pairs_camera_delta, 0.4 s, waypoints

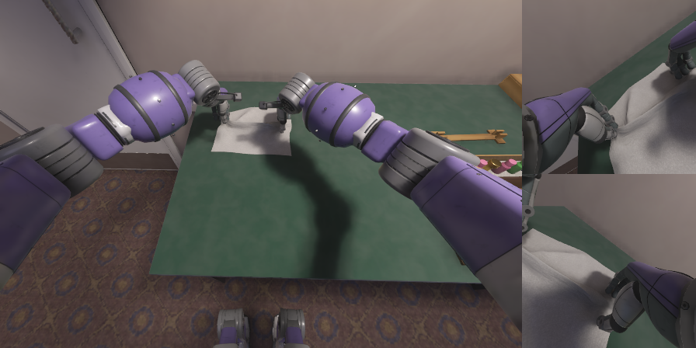R 71 -175 692, 0 53 85, 0 -85 53, 44, tips 15 18 124, 21 76 125, 4 77 126, -13 77 122. L -121 -182 658, 0 53 85, 0 85 -53, 0, tips 16 -41 125, 24 -52 126, 3 -46 124, -13 -47 121. Base. Head 0 58. Camera 1294, 0 -53 -85

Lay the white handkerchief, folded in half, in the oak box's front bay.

R: position x=+0 y=+4 z=+6 grip=+1 thumb thumb_x=+0 thumb_y=+0 thumb_z=+0 index index_x=+0 index_y=+0 index_z=+0 middle middle_x=+0 middle_y=-1 middle_z=+0 ring ring_x=+0 ring_y=+0 ring_z=+0 | L: position x=+0 y=+0 z=+0 grip=+1 thumb thumb_x=+2 thumb_y=-31 thumb_z=-15 index index_x=-5 index_y=+18 index_z=-8 middle middle_x=+2 middle_y=+7 middle_z=-4 ring ring_x=+0 ring_y=+0 ring_z=+0 | base forward=+0 left=+0 turn_left=+0.0
